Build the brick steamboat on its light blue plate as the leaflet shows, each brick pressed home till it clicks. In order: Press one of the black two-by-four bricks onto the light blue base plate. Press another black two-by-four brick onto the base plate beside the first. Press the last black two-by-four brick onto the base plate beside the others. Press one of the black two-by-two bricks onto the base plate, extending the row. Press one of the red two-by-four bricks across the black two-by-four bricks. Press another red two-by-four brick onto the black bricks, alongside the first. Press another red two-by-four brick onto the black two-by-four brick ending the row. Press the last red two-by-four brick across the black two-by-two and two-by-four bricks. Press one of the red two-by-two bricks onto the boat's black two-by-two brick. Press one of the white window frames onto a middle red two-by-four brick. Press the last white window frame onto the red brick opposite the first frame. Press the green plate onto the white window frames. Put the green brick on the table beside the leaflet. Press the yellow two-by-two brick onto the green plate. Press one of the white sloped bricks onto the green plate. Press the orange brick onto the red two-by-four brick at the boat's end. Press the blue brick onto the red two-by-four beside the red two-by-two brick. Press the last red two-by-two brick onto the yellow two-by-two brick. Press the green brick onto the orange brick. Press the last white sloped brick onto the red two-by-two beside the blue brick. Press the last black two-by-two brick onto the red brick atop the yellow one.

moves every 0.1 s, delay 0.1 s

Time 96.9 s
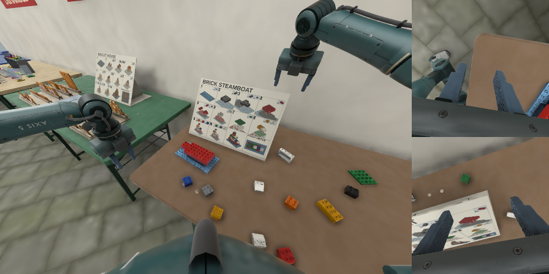C540 R579545384526587541584500446085e597516296 L426595328501600500556499583041e376533276 E500540

R501489516506496496500 L464499449500498501500
L466499451
L473500460499499500500
L481500473
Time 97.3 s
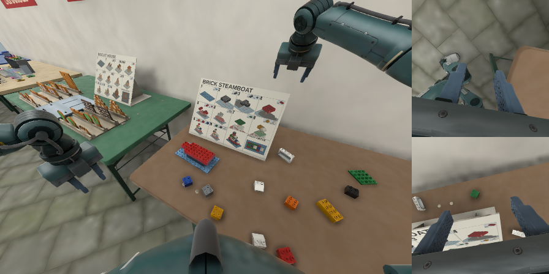C540 R579540390528582549587500450085e595515297 L411594307500600501554499584041e365536250 E500540

L490500487
hold
R500500500 L500500499
hold
R500500498
